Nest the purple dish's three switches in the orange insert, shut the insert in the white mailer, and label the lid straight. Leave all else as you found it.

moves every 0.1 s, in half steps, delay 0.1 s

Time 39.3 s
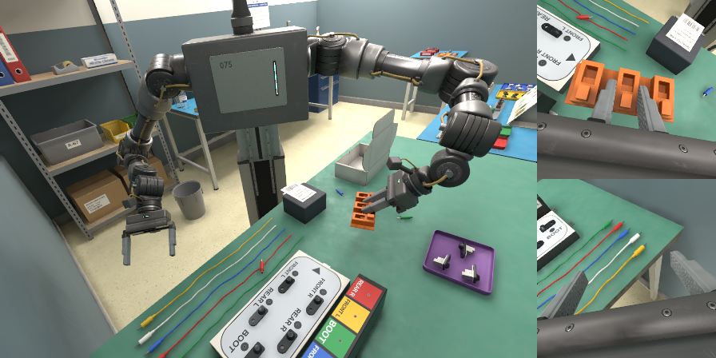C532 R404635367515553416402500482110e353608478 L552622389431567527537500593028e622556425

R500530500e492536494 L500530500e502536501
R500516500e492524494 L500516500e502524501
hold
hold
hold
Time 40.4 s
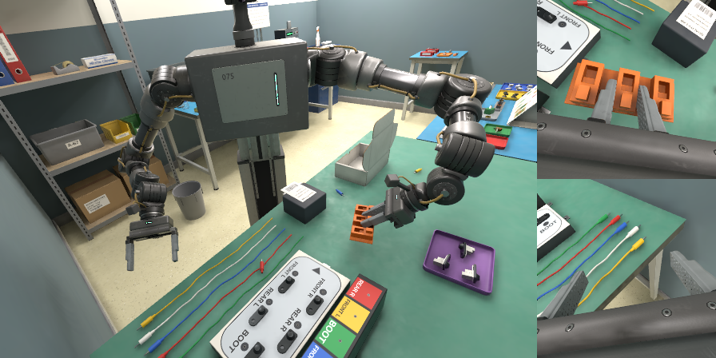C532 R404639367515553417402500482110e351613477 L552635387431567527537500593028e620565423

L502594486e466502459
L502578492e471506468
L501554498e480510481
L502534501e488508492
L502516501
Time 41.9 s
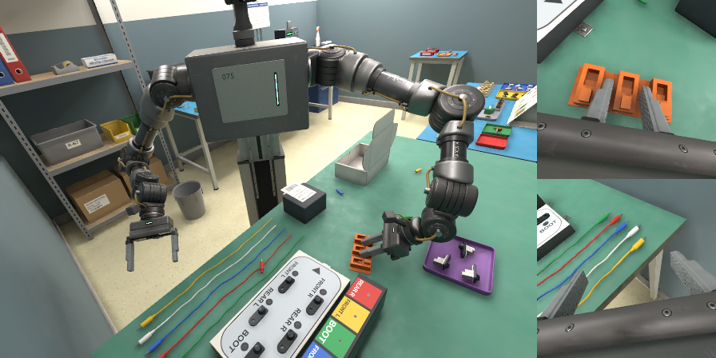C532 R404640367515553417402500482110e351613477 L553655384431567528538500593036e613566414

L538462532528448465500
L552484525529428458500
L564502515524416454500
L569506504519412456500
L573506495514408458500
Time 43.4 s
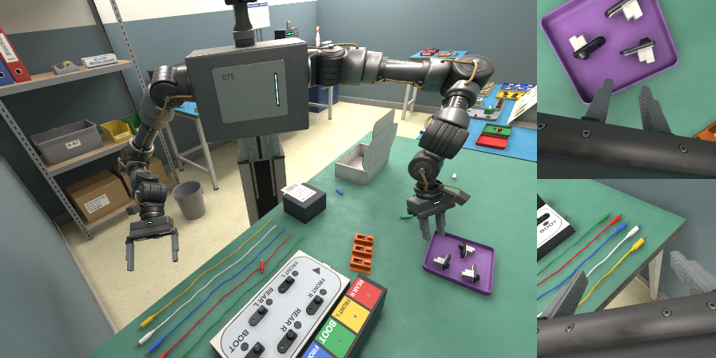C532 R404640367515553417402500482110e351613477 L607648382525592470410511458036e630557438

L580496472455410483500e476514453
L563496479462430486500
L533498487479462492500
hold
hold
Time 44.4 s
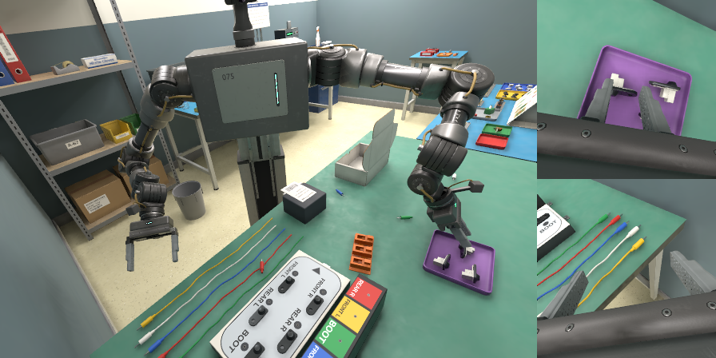C532 R404640367515553417402500482110e351613477 L621647377553579468448500415036e626559431

hold
hold
hold
L498502499
L503514499
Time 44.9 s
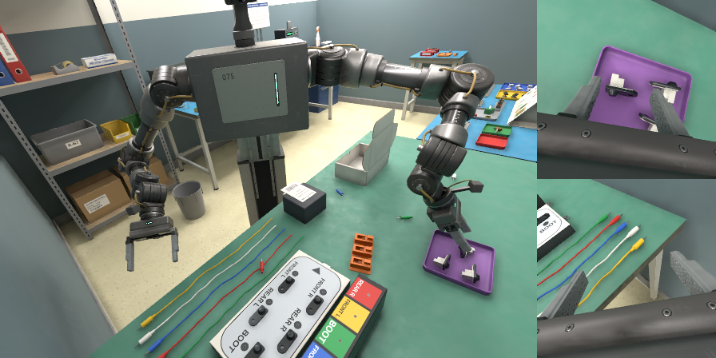C532 R404640367515553417402500482110e351613477 L621648377553579468448500415066e626559431

L507528499
L509536500
L507538499
L504538500
L502536501
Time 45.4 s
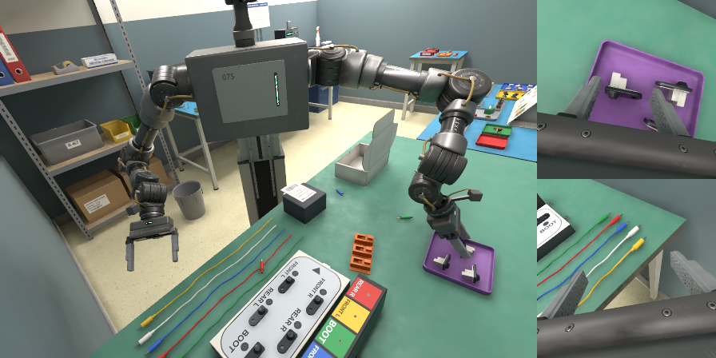C532 R404640367515553417402500482110e351613477 L623656376553579468448500415066e626564431

L499524502
hold
hold
L500498500
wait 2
L500500500500500500481
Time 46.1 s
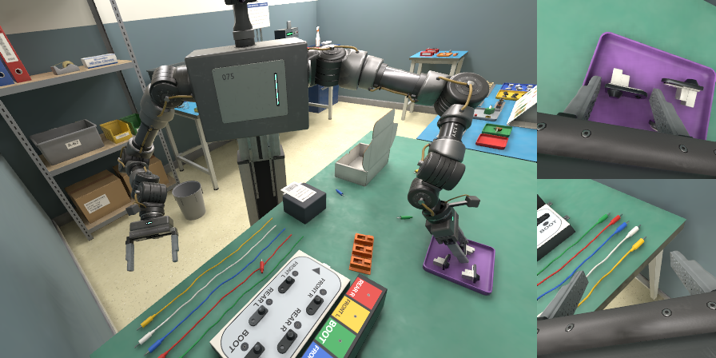C532 R404640367515553417402500482110e351613477 L623659376553579468448500415066e625565431

hold
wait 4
L500500500500500500492
hold
hold
L496468500499500502500
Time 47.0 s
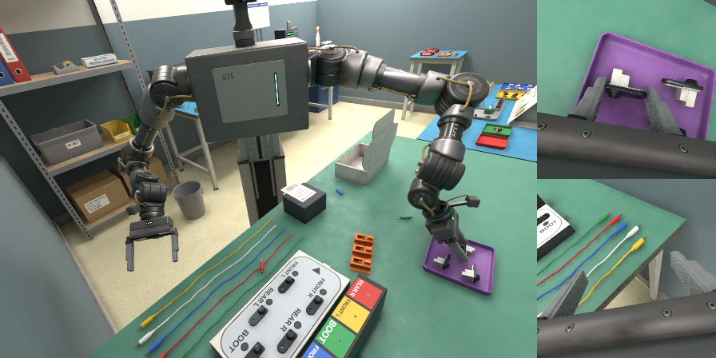C532 R404640367515553417402500482110e351613477 L623659376553579468448500415053e625565431

L487438500495494506500
L453424497478476527500e513464511
L414432494460456550500e511470514
L386446492455442565500e510482511
L376464491458438573500e505494509
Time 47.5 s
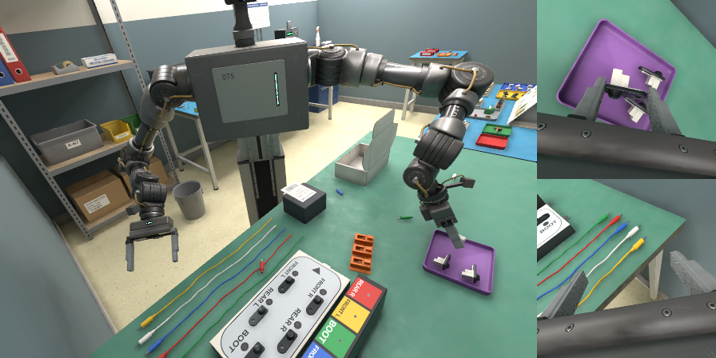C532 R404639367515553417402500482110e352613477 L607643376537584461477468408053e628558434

L373478492465438576500e503502508
L369486490468438580500e504510511
L365492490472438582500e502520510
L364498492475440584500e500532513
L368508492481440584500e498546517
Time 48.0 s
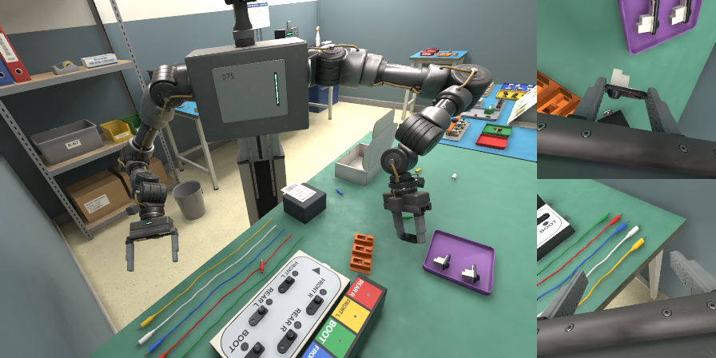C532 R404640367515553417402500482110e351613477 L574640374502586448554456429053e628562436

L373520492488442585500e493558519
L385540493494448581500e486568520
L411550495497458565500e484574523
L448538497498474541500e489554519
L480516499498490517500e495524511
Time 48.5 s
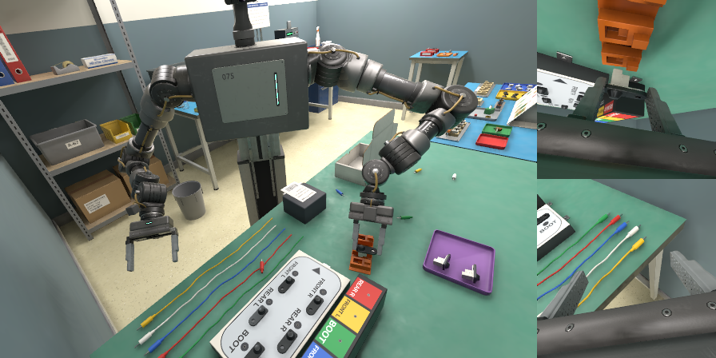C532 R404640367515553417402500482110e351613477 L549649372476576440592498461053e625577440

hold
hold
hold
hold
L500512500
L498522499499498502500
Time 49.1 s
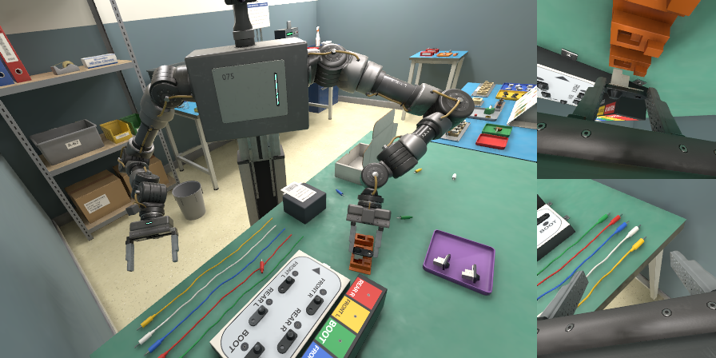C532 R404640367515553417402500482110e351613477 L549650372475575439592500462053e625578440

L498524499
L498518499
L497516501
L497516501
hold
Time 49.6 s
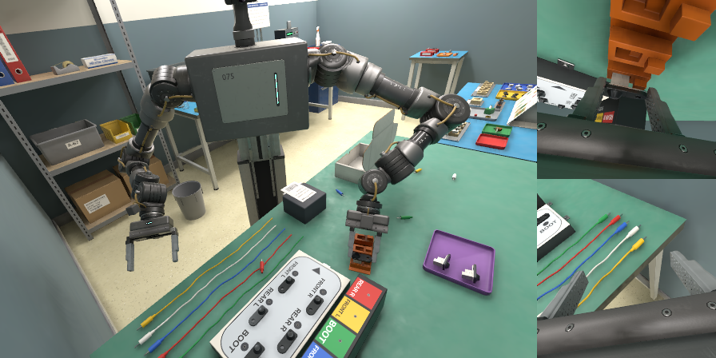C532 R404640367515553417402500482110e351613477 L549655372475575439593500462053e624582441

hold
hold
L500502500500500500512
hold
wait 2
L500494500
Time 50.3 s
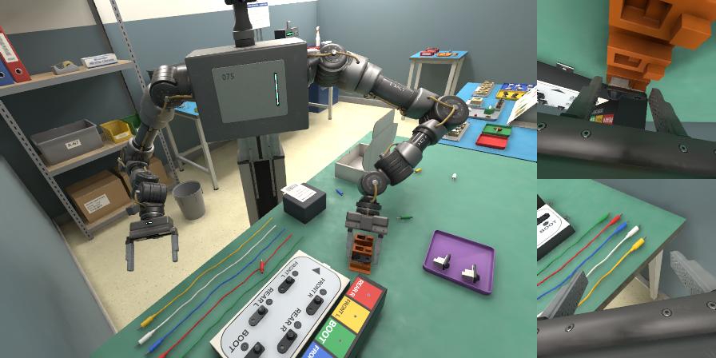C532 R404640367515553417402500482110e351613477 L549656372475575439593500462065e623582441

L504468500501504498500
L515446496503512493500
L558456486507536477500
L602482478513562460500
L629498476518578453500e518424486
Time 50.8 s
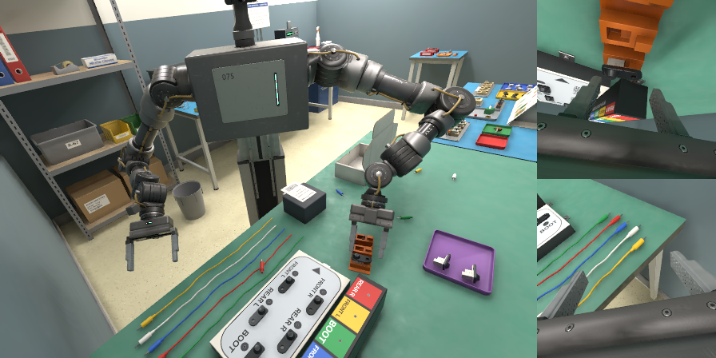C532 R404640367515553416402500482110e351613477 L553648371474578443588495452065e626574440

L637500475520586454500e508434475
L637502475521590461500e495446460
L637502475521592466500
L635502474520592472500
L629502478521588479500
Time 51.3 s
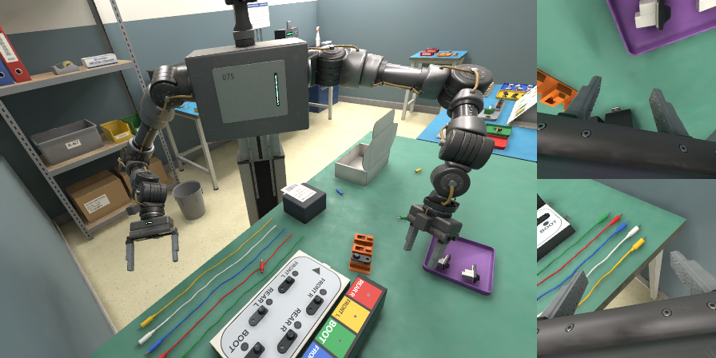C532 R404639367515553417402500482110e351613477 L590648364475595480517485403065e625558429

L607500481518574486500e442468403
L588498483513562491500
L578498486512554493500
L566498487510546494500
L539498488504528495500
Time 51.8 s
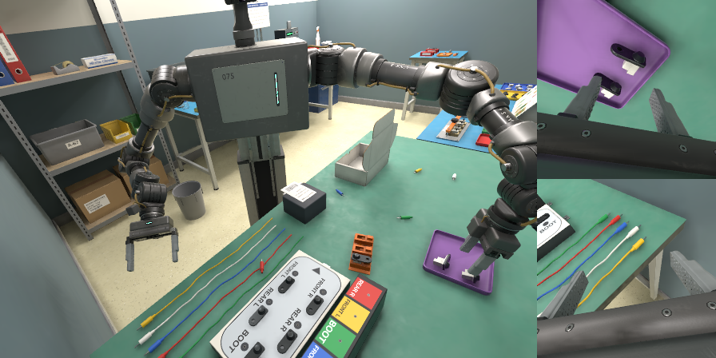C532 R404639367515553417402500482110e352613477 L615648360480598508459499409065e608554406

hold
hold
hold
hold
L498528499500506500500
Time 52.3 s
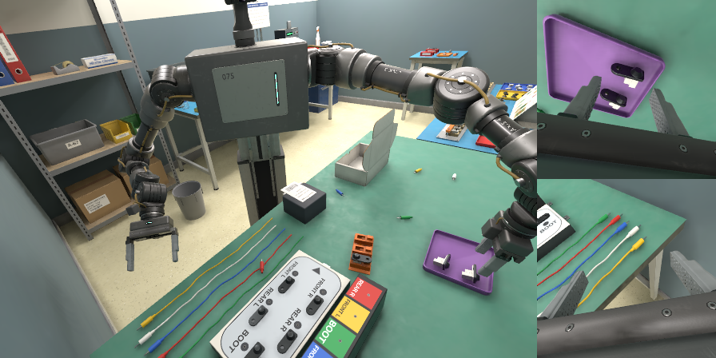C532 R404639367515553417402500482110e352613477 L618648359482598510452500412065e605555404

L498554499500512500500
L500564500501512498500
L501550498
L501528498
L500510500
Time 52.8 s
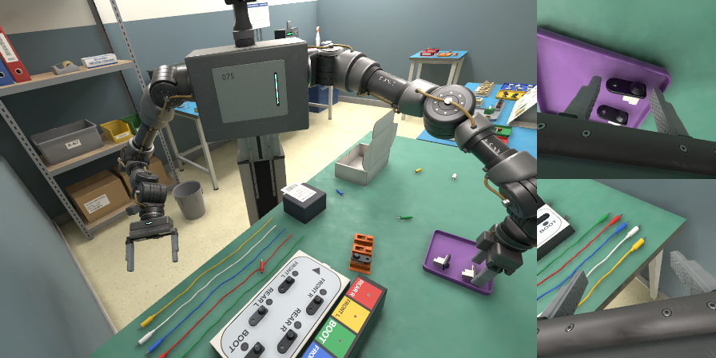C532 R404640367515553417402500482110e352613477 L618659359483598512446501416065e597565400

hold
hold
L500500500500500500481
hold
hold
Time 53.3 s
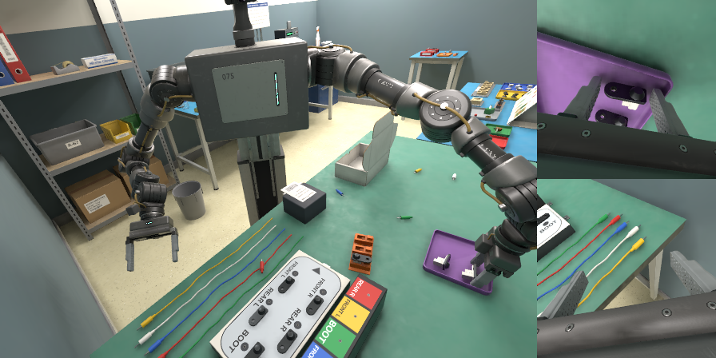C532 R404640367515553417402500482110e352613477 L618660359483598511446501416065e597565400

hold
hold
hold
L500470500499500502492
L496444503496502503500
L485436508486512502500
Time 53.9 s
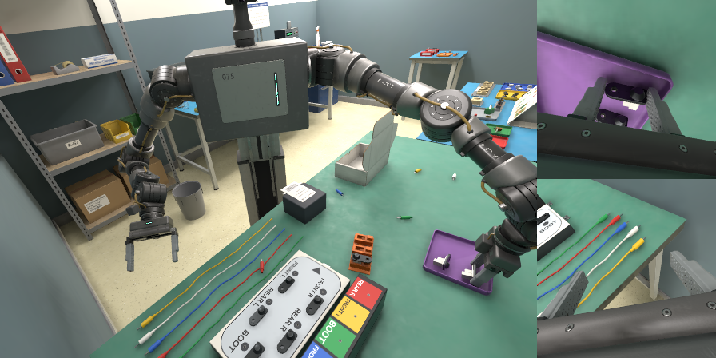C532 R404640367515553417402500482110e352613477 L618656358483598511446500416053e602560402

L469446514476524504500e607458592
L463448511469528505500e597480602
L458458513466530506500e578500600
L441472516457536501500e571518614
L430480522450540498500e563518617
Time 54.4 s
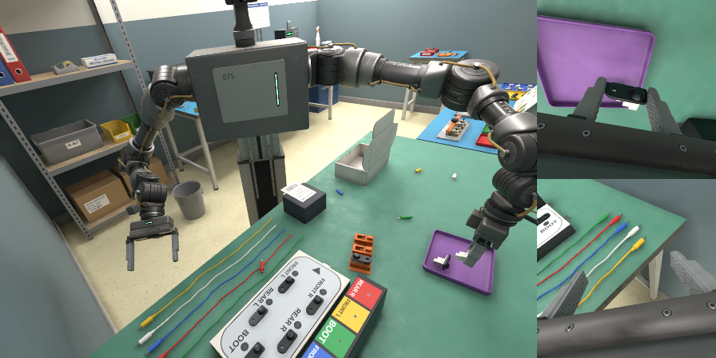C532 R404639367515553417402500482110e351613477 L611644361481598495431483429053e621554422

L418486527442542496500e553516619
L397490534431550496500e544516621
L382494541424554492500e531518611
L379500544424550488500e519522589
L383504544426546482500
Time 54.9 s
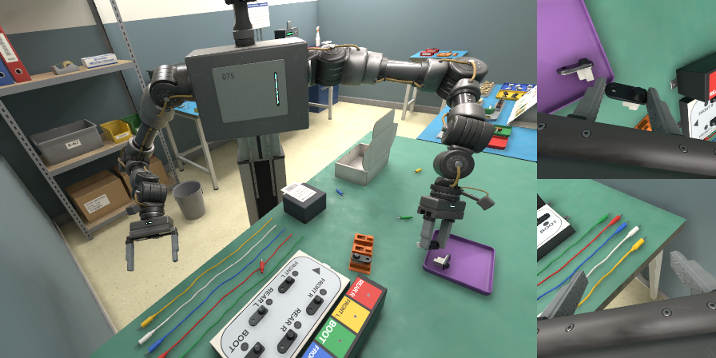C532 R404640367515553417402500482110e352613477 L585641369474582449409461486053e635559455

L391510541429540477500
L400516541433532474500
L407526540435528473500
L417540538440522473500
L439540530455516478500
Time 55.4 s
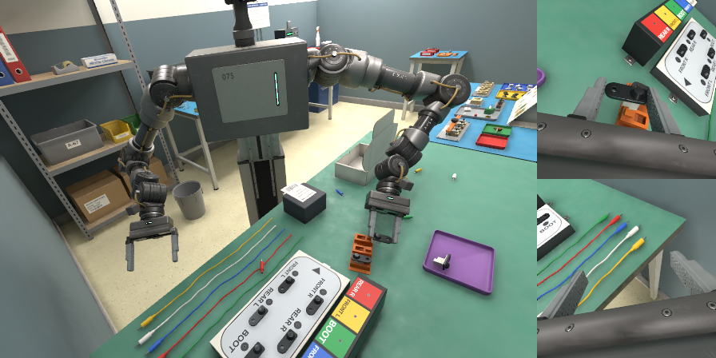C532 R404640367515553417402500482110e352613477 L561643378466551421406484529053e632574460

L469524518477506489500
hold
hold
hold
hold
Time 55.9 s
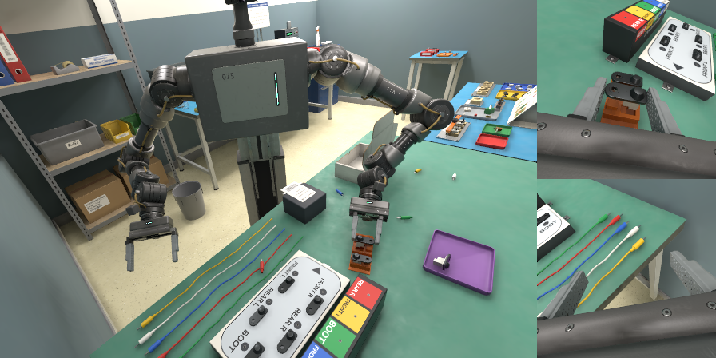C532 R404640367515553417402500482110e352613477 L553648383465537414407500537053e626588461

L497512501503502499500
L497522501504504497500
L497522501
L497518501503500499500
L497516501
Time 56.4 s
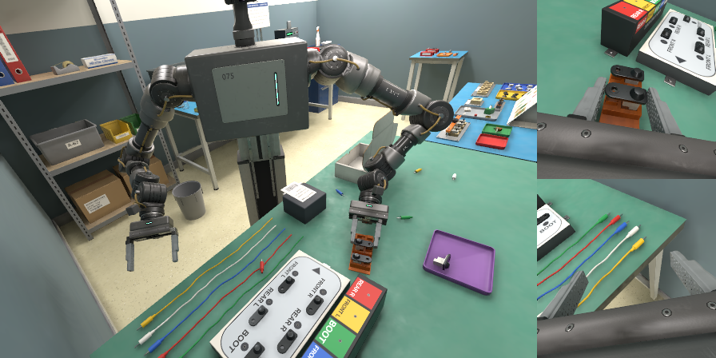C532 R404640367515553417402500482110e352613477 L553652383464539415408500539053e626589460

L497516501
L499510502
hold
hold
L500502500500502500512
hold
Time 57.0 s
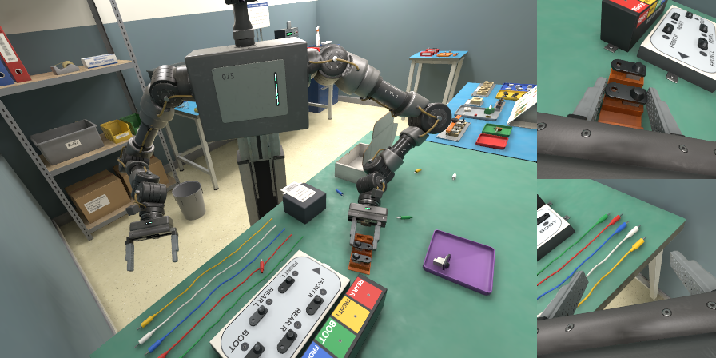C532 R404640367515553417402500482110e352613477 L552654383465539415408500538053e625591460

hold
hold
hold
hold
L503482499502498501500
L508454497507498503500
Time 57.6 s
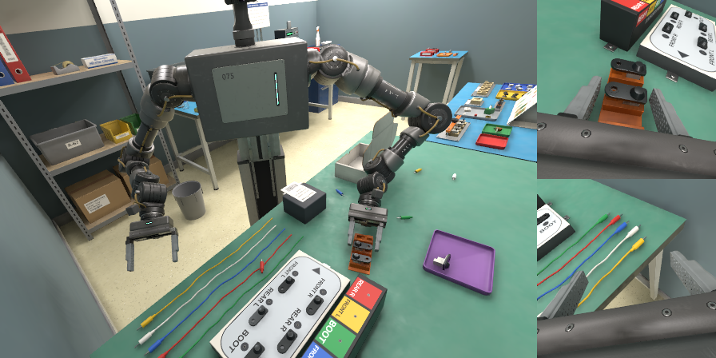C532 R404640367515553417402500482110e352613477 L552654383464540416408500539065e625590460

L527450491524496510500
L553472481548490521500
L572496475567484528500
L586506475576478528500
L588508478578474522500e514424462
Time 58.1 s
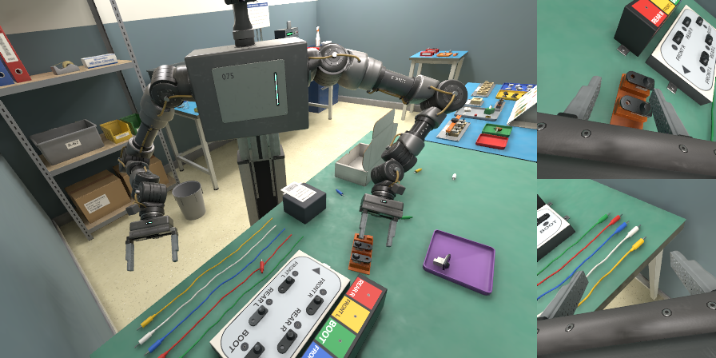C532 R404639367515553416402500482110e352613477 L563647379463562431407474526065e634568458

L590508479583470518500
L595508477591464513500
L598506476594458508500
L597502478591454500500e452478370
L587498480582456495500e437468359
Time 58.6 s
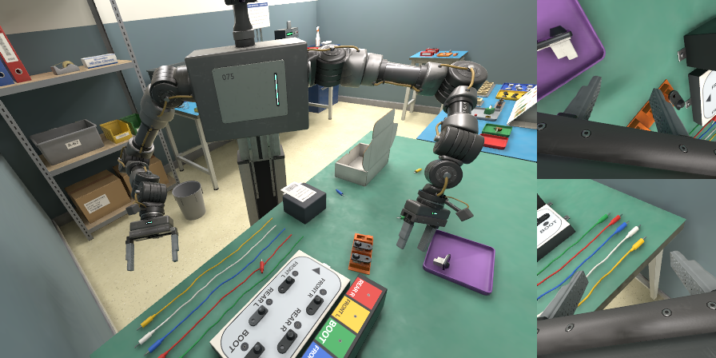C532 R404639367515553417402500482110e352613477 L587649373467592479412462471065e629559436

L570496483566462492500e430464369
L558494486553468488500e425468379
L554496489548472488500e405480383
L545496489538476490500e405494398
L526496488
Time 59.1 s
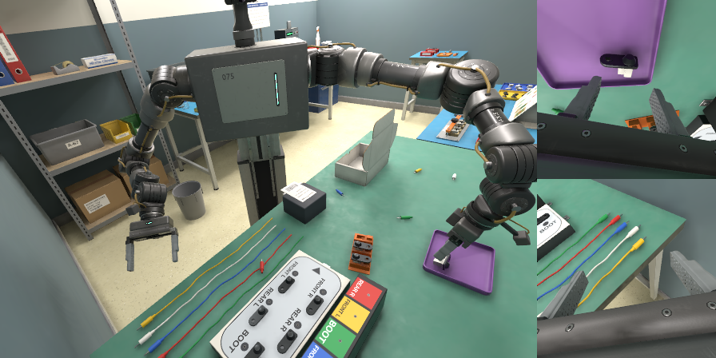C532 R404639367515553417402500482110e352613477 L604648370474594520426494433065e609553407

L507498495506496496500
hold
L502500501
hold
hold
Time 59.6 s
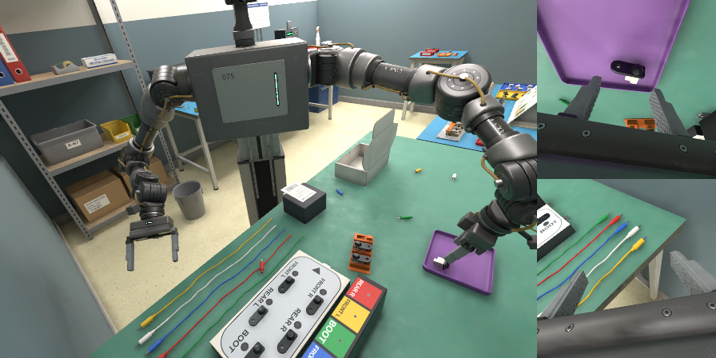C532 R404639367515553416402500482110e352613477 L606648369475594524429499430065e606553404

L498500499
L499502502
L498522504
L498548504
L498560504
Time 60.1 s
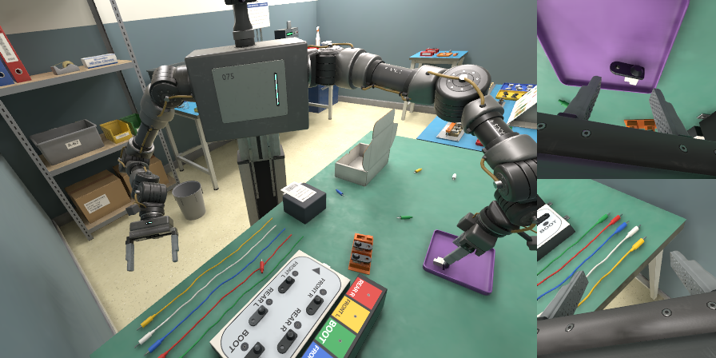C532 R404639367515553417402500482110e352613477 L606649368476594524428499430065e605554404

L499552502
L500530500499500497500
L500512500
hold
hold
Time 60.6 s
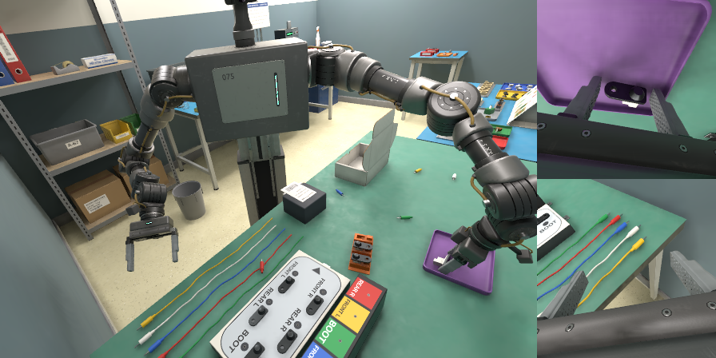C532 R404640367515553417402500482110e352613477 L606660369477594524428500430065e602562402

L500500500500500500481
hold
hold
hold
hold
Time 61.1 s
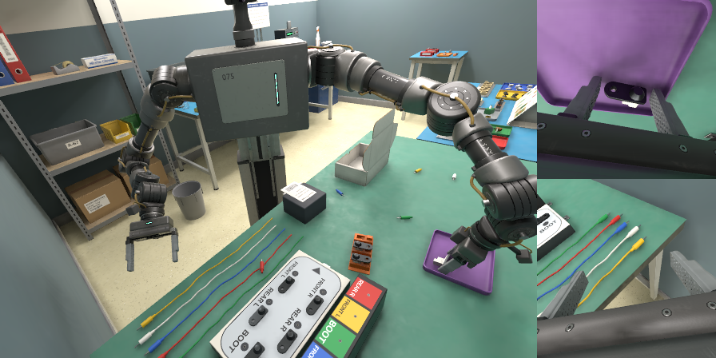C532 R404640367515553417402500482110e352613477 L606660369477594524428500430062e602562403

hold
hold
L500500500500500500492
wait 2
L500472500499500502500
L496446503496502503500
L488432507482512505500
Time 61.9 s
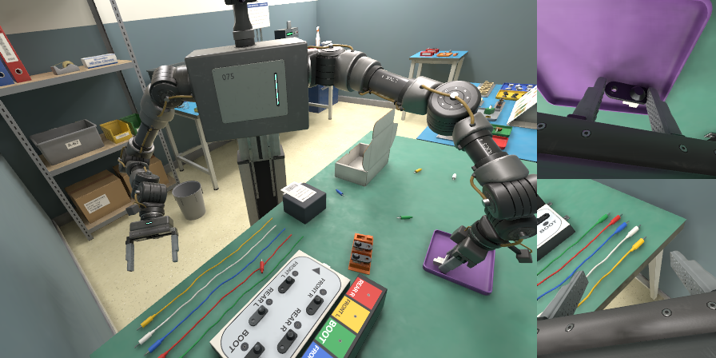C532 R404640367515553417402500482110e352613477 L606658369476594524428500430053e603560403

L476434513467524508500
L463442517455532510500e599468621
L448460526447536508500e589500634
L437474529438538503500
L424484534429542499500
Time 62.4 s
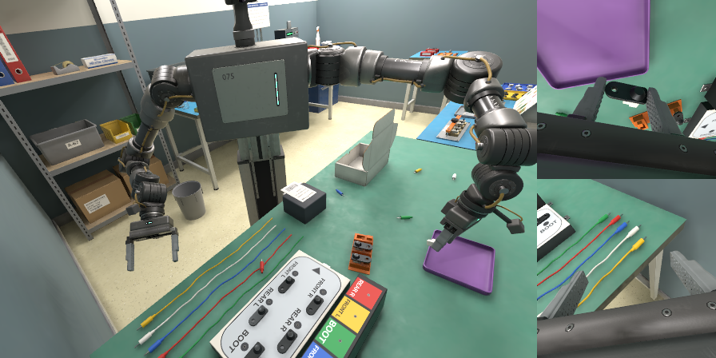C532 R404639367515553417402500482110e352613477 L597643373474596497414475455053e629551434

L411490541423544498500
L403496549420544495500
L405500550422542491500
L415506543429536486500
L425512539437528483500
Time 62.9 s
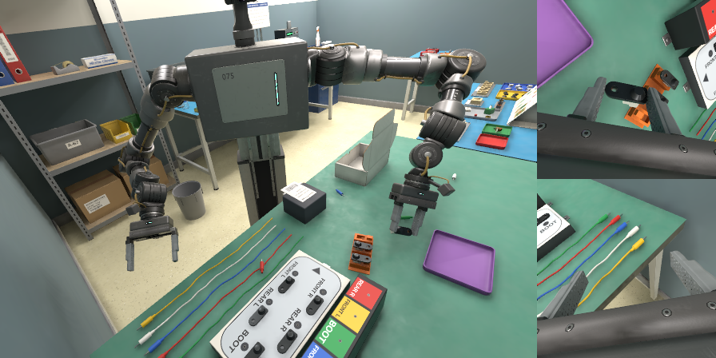C532 R404639367515553417402500482110e352613477 L574641384468579448406469511053e637557460

L433516537441524480500
L438530537443520479500
L445542536446518478500
L465536527464510483500
L487518514e486538493
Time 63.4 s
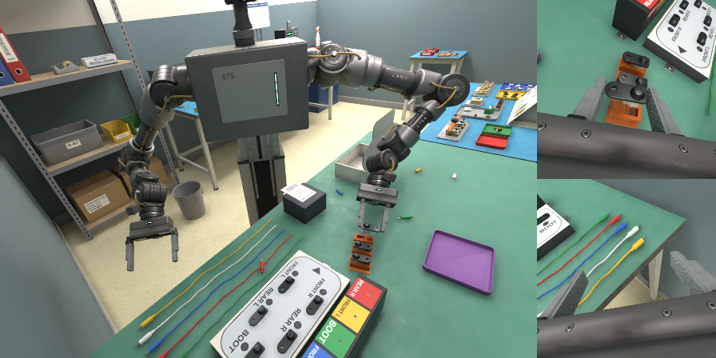C532 R404640367515553417402500482110e352613477 L559646392466554423407494537053e633573462

hold
hold
hold
hold
L500512500499502502500
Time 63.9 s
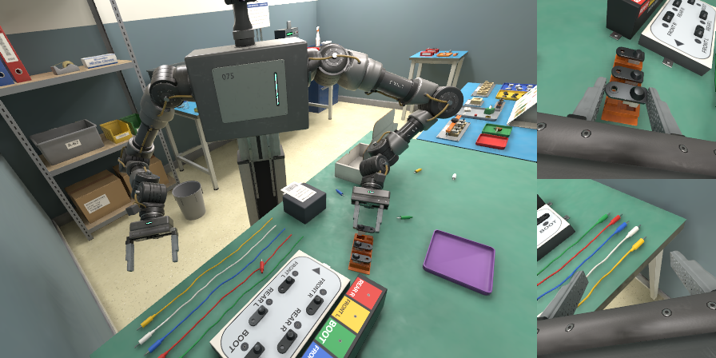C532 R404640367515553417402500482110e352613477 L558648394467551420408500538053e631578462

L500522500
L497524501
L496518503
L497516501
L499514502
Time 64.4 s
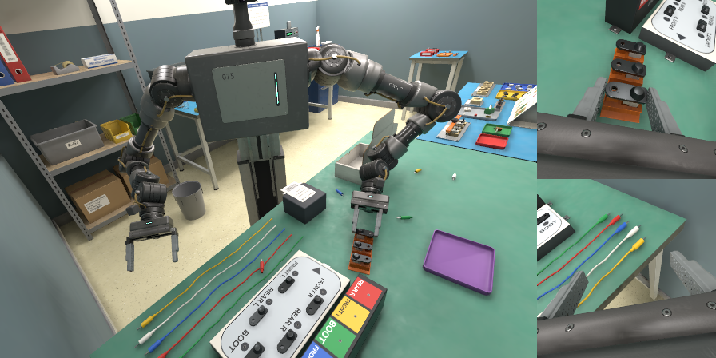C532 R404640367515553417402500482110e352613477 L557653394466550420408500539053e630581461

L500510500
hold
hold
L500502500500500500512
hold
hold
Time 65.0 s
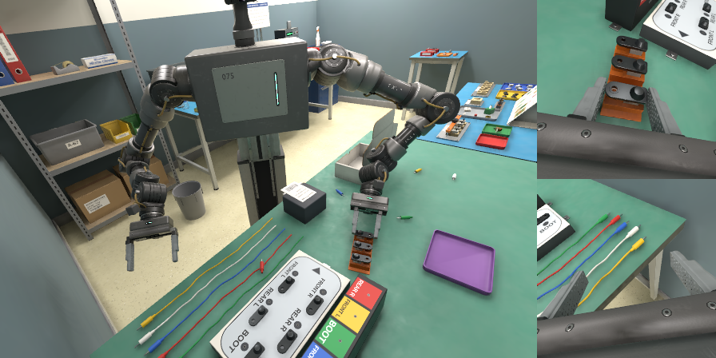C532 R404640367515553417402500482110e352613477 L557654394466549420408500539053e629582461

hold
L500494500
L498472499502504496500
L497450496505510489500
L492454489510530474500
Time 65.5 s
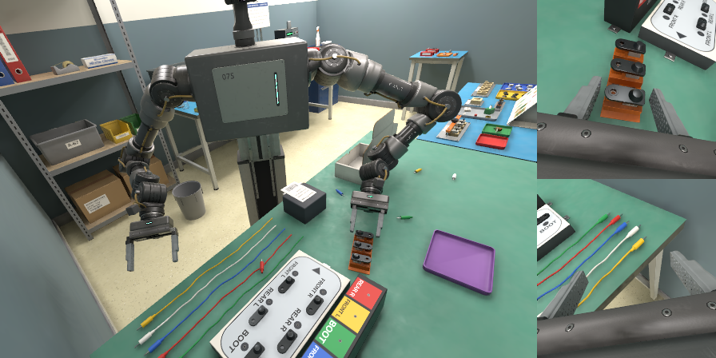C532 R404639367515553417402500482110e352613477 L557649394465552422409502542065e631578461

L487476485516550457500
L489492481520562450500
L491498482523568449500
L494502484525572452500e487448407
L496502485528576456500e471450381
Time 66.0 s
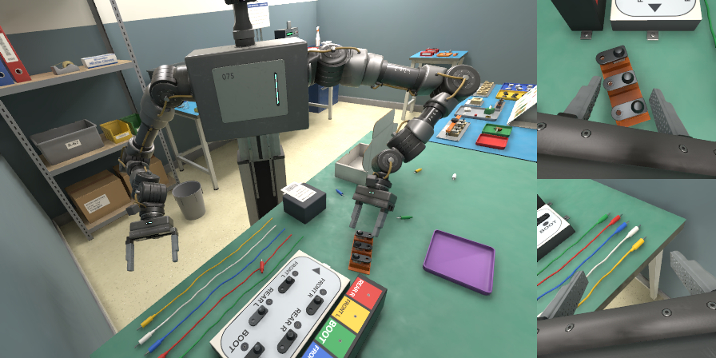C532 R404640367515553417402500482110e352613477 L554646390458578453448522583065e633562449

L497498483530582461500
L495496482531586468500
L494494484529588476500
L494492484527588482500
L494494488521568488500
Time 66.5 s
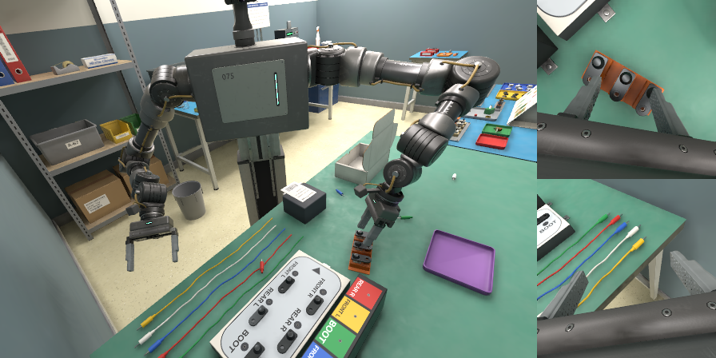C532 R404640367515553417402500482110e352613477 L553645386464593499517507598065e623554424

L496496494512534494500
hold
hold
hold
hold
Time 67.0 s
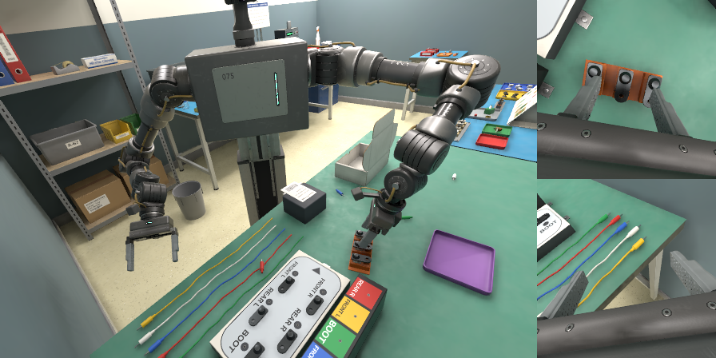C532 R404639367515553416402500482110e352613477 L553644385469594514539500592065e615550412

L496500498
L496502498
hold
hold
hold
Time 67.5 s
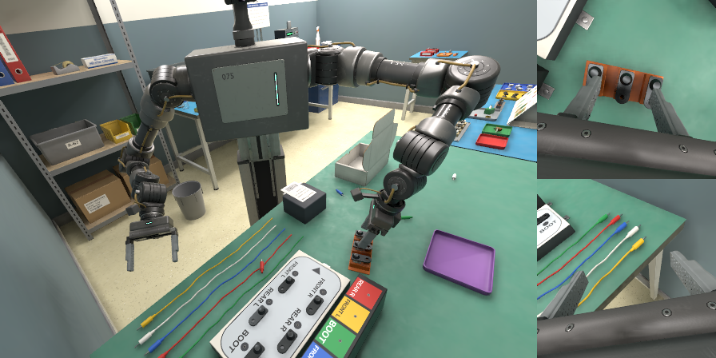C532 R404640367515553417402500482110e352613477 L552645385469594514539500592065e614551412

L500500500500500500471
hold
hold
hold
hold
hold
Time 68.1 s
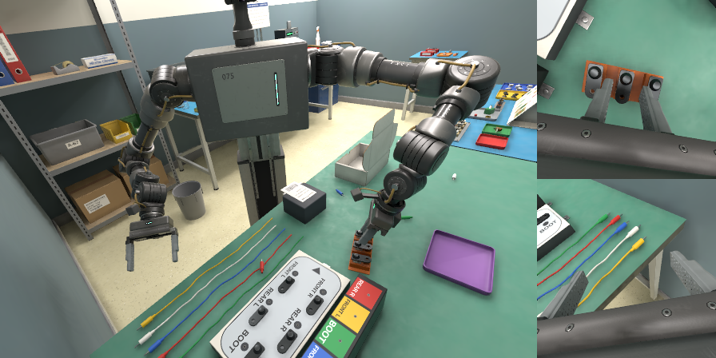C532 R404640367515553417402500482110e352613477 L552645385469594514539500592036e614551412

hold
L500510500
L500528500500498500500
L500542500
L500548500e490524493
L500550500e491524496
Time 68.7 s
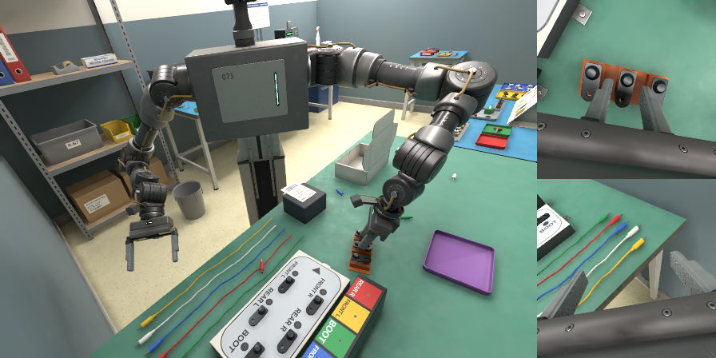C532 R404640367515553417402500482110e352613477 L552651385468594514538499592036e613554412

L500550500e489530495
L500538500e491524496
L500518500e496510498
Le500500500
hold
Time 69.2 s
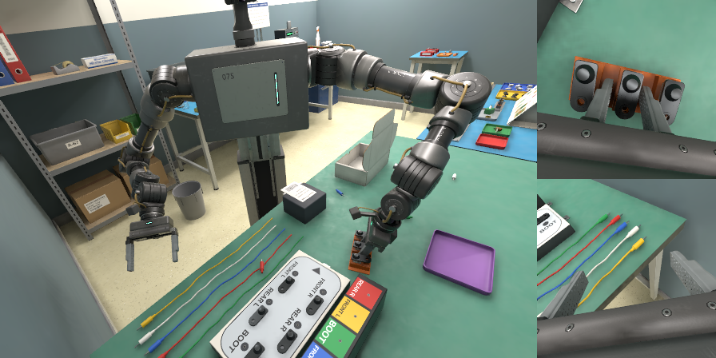C532 R404640367515553417402500482110e352613477 L552660384468594514538500592036e611559410

hold
hold
hold
L502498501
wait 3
L500500500500500500484
hold
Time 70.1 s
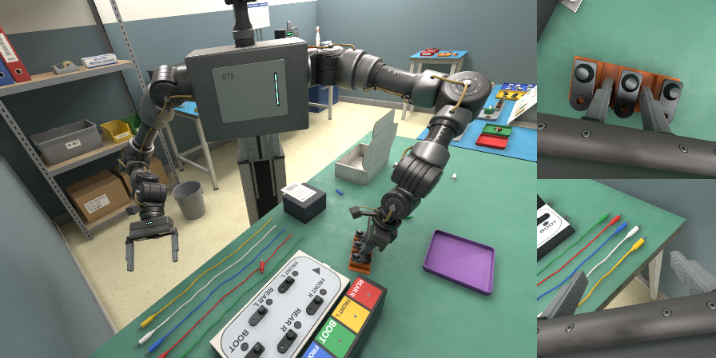C532 R404640367515553417402500482110e352613477 L552660385468594513538500592036e611559410

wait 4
L499500502500500500492
hold
hold
L500500500
R500496500 L500496500
R500486500e498484499 L500486500e502484501
